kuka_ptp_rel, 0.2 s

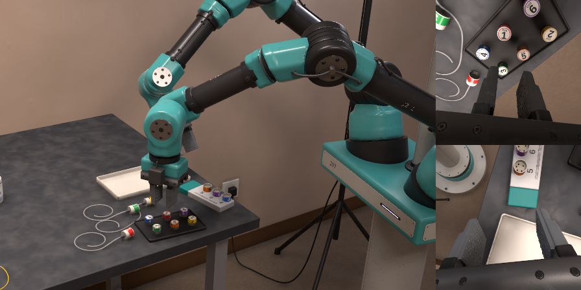R joints -3 46 87 13 62 46, 623 -169 93, -27 50 -82, 77 63 13, 66. L joints -18 60 71 -22 59 74, 753 60 89, -1 0 -100, -69 72 1, 27. Camera 1223 1405 875, -37 -83 -41, -92 38 5

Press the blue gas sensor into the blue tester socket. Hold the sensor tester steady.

R: PTP_REL {A1 1.14, A2 2.64, A3 -2.15, A4 8.15, A5 2.98, A6 4.61}
L: PTP_REL {A1 -0.83, A2 2.78, A3 -4.07, A4 0.20, A5 0.87, A6 5.28}
